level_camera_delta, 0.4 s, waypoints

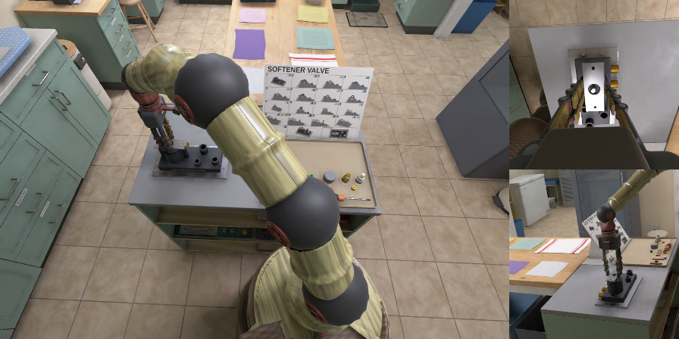R -315 720 556, 0 100 -1, 4 1 100, 43. Camera 861, 0 86 52, 100 0 0

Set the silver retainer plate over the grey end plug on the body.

R501510500500500500494
